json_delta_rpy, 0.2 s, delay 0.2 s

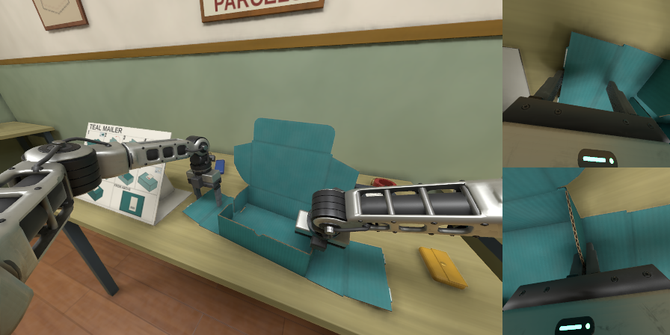R 492 -21 19, 46 -2 -89, -6 -100 -1, 3. L 531 355 21, -1 -9 -100, -7 -99 9, 81. Base. Camera 124 33 410, 83 32 -46, 36 -93 0

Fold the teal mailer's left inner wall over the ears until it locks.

{"right": {"grip": 0.00}, "left": {"position": {"x": -1.5, "y": -4.8, "z": 16.7}, "rotation": {"roll": -0.3, "pitch": 0.1, "yaw": -0.8}, "grip": 0.50}}
